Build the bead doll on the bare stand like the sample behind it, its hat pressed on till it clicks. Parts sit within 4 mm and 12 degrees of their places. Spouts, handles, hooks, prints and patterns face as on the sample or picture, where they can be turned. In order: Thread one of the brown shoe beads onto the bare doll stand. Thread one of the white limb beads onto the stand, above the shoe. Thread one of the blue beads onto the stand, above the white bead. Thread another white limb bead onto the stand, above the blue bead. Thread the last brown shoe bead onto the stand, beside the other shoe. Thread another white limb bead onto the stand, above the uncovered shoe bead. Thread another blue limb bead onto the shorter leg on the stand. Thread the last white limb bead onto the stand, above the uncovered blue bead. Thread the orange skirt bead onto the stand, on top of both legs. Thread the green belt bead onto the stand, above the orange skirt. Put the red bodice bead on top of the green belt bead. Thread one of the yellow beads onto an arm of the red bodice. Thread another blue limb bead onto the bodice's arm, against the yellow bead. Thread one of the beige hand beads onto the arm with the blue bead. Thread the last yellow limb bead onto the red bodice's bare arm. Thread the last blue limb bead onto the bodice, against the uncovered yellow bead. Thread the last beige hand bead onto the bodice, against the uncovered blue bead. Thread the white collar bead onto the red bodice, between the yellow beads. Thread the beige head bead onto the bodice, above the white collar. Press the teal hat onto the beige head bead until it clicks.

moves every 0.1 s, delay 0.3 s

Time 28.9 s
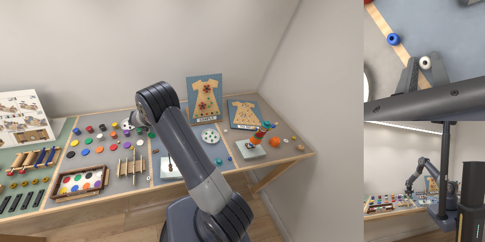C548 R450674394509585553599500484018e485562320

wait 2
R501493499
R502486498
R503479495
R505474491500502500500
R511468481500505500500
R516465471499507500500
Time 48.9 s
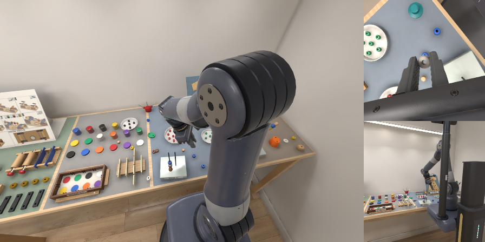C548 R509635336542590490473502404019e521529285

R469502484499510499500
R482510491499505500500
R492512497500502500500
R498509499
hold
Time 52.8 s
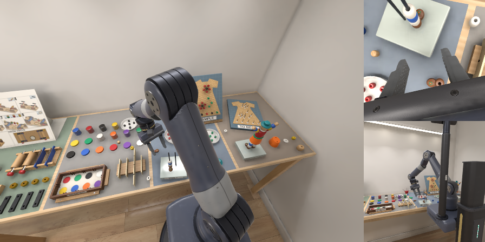C548 R469660342530587460419500441053e493553316

R496514504500503500500
R500508501500501500500
hold
hold
hold
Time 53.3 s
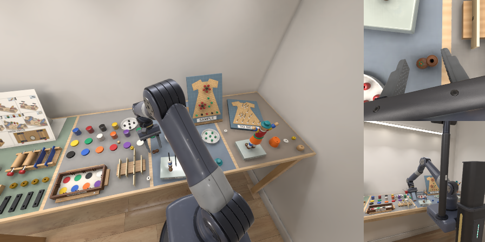C548 R464669347525585453412501453053e489563324

hold
hold
R501498499
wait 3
R502504498
R502510497500500500496
R501512498
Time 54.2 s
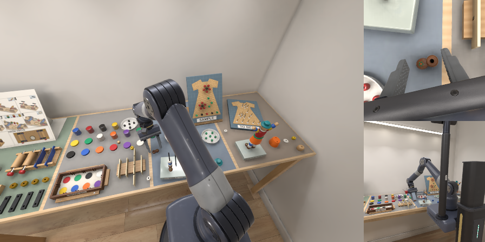C548 R464669347525585454412501453053e489563324

R501511499
R501506499
R501501499
hold
R501499500500500500481
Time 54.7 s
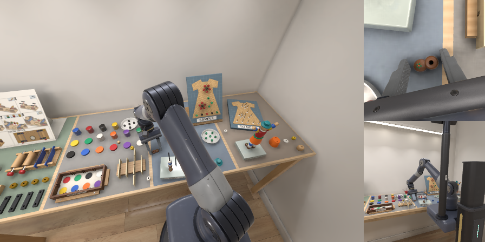C548 R464675346526585453412501453049e488565326

hold
hold
hold
hold
hold
hold
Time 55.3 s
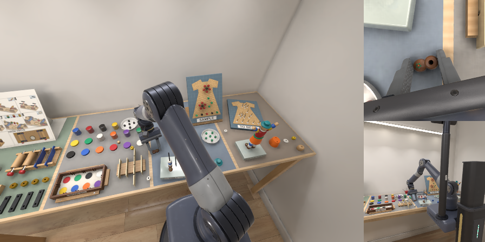C548 R464675346526585453412501453039e488565326

hold
R501493499
R501485499501501500500
R501476499503505500500
R500470499505511500500
R500468499508519499500
R501468499510524499500
R502467498510527500500
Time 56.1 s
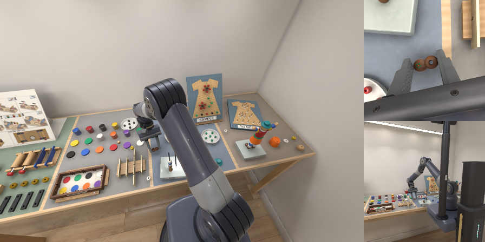C548 R464665346522587455408503461039e491558322

R503468497509528500500
R504468496507528501500
R506468495506528502500
R508470493505528502500
R510471491504529503500
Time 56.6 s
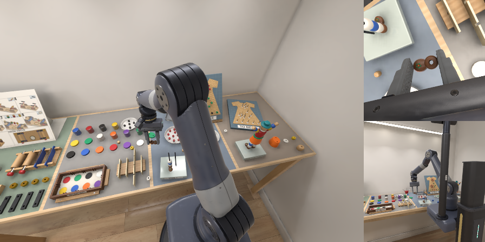C548 R464648345501594465401506512039e504543309

R513474489503528504500
R515477486501528504500
R518482484500528505500
R521486482499529506500
R522492481497528506500
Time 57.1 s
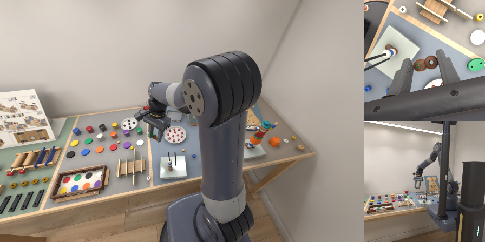C548 R470633340480595477421498561039e519531292

R522495481496527506500
R522497481496526507500
R523499480495526508500
R523502480494523508500
R520505483495517506500
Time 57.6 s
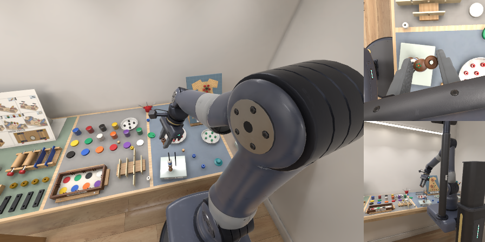C548 R482628331458590489464495593039e531527272

R514509488497510504500
R508511494499504502500
R504507498499501500500
hold
hold
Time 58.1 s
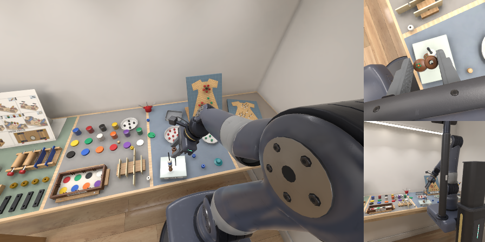C548 R491631323447585496492500600039e534527262

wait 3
R500500501
hold
hold
R500500500
hold
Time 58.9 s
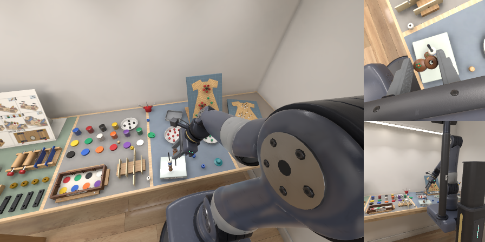C548 R491632323447585495492501600039e534527263

hold
R500502500500497501500
R500504500500495501500
R500506500
R500508500500499500500
R501512500
R501517500
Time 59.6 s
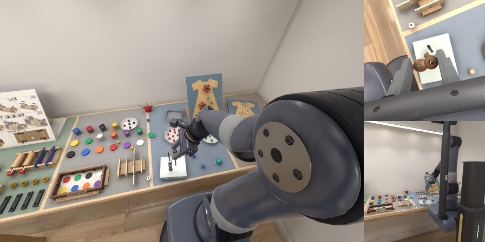C548 R491634323447584493488501599039e533526266

R500520500
R500522500
R501523500
R501523500
R500522500
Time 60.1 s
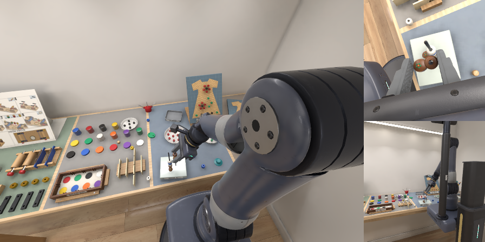C548 R491643323447584492487501599039e532527276

R500523500
R501523500
R501522500
R500523500
R500522500
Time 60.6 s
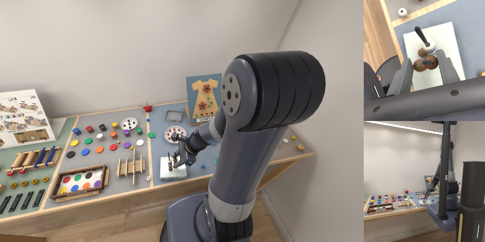C548 R491657323447584492487501599039e529530292

R501518500
R501514500500500500510
R500507500500500500506
R500502500
hold
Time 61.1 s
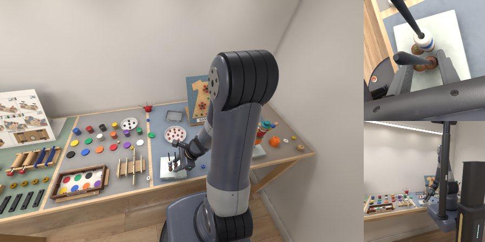C548 R491668323447584492487501599041e526536306

hold
hold
R502493500
R504486500
R507479500
R510474503500500500491
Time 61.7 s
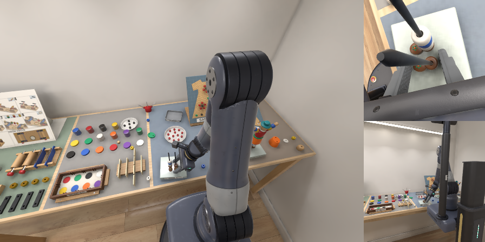C548 R491667323447584492487501599045e527536306

R518478516
R525487531500499500500
R530496543
R533501550
R534504551
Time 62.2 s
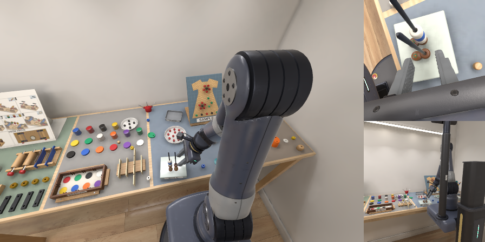C548 R499656331447584492487501599036e532531296

R536505549
R539505546
R542504543501499499500
R547504540
R550504535
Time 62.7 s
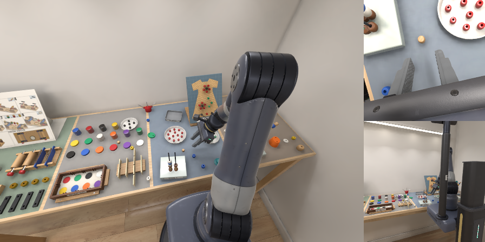C548 R518658358447584492487501599036e541540313

R552504529
R555505526
R554507523500499500500
R550508520
R539510515
